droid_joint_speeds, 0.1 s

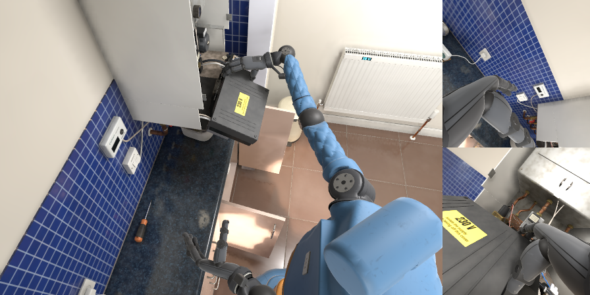R joints 49 64 28 38 80 -86 -68, 452 -741 413, 55 15 -82, 79 23 57, 96, tips 17 -18 120, 30 116 117, 6 109 124, -18 107 121. L joints 56 12 -48 139 17 -94 154, 414 -47 519, 38 -92 -1, -83 -35 44, 96, tips 17 13 122, 29 -106 124, 6 -107 125, -18 -107 121. Torso joints 569. Camera 297 176 1302, 14 -53 -84, -98 -21 -4

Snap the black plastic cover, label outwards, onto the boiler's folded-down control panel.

[0.13, -0.03, -0.05, -0.29, -0.01, 0.07, -0.26, 0.00, 0.000, 0.000, 0.000, 0.000, 0.000, 0.000, 0.000, 0.000, 0.000, 0.000, 0.000, 0.000, 0.00, 0.00, 0.00, 0.00, 0.00, 0.00, 0.00, 0.00, 0.000, 0.000, 0.000, 0.000, 0.000, 0.000, 0.000, 0.000, 0.000, 0.000, 0.000, 0.000, 0.000]
